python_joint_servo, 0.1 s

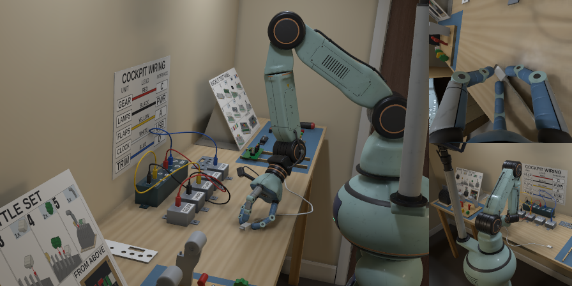R joints -8 47 143 128 57 -15, 325 220 17, 27 72 -64, -22 -60 -77, 25, tips 0 -21 146, 18 8 146, -18 7 146. Torso joints 319. Base. Camera 95 1558 636, 24 -93 -29, -96 -27 7
arm.servo_j([-0.145, 0.816, 2.497, 2.234, 1.001, -0.267])
arm.gripper.move(0.025)
arm.move_thumb(0.000, -0.021, 0.146)
arm.move_index(0.018, 0.008, 0.146)
arm.move_middle(-0.018, 0.007, 0.146)
torso.move(0.319)
base.move(0.000, 0.000, 0.000)

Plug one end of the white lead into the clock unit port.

arm.servo_j([-0.148, 0.820, 2.493, 2.237, 1.000, -0.267])
arm.gripper.move(0.031)
arm.move_thumb(0.000, -0.022, 0.147)
arm.move_index(0.020, 0.015, 0.148)
arm.move_middle(-0.020, 0.016, 0.147)
